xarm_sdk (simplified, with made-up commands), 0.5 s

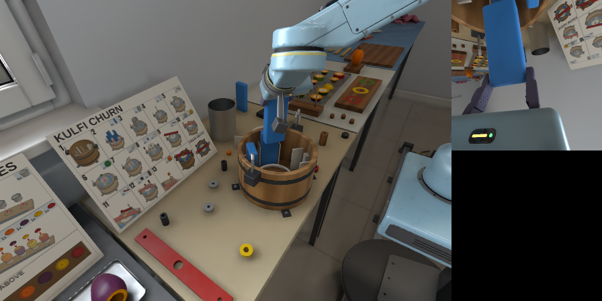R 506 278 291, 51 -39 -77, 61 79 0, 55. Base. Camera 240 742 564, 52 -59 -62, -78 -62 -6
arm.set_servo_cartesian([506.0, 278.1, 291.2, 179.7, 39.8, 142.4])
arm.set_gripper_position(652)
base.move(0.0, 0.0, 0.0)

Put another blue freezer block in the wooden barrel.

arm.set_servo_cartesian([450.3, 316.5, 250.5, 179.6, 39.9, 135.6])
arm.set_gripper_position(542)
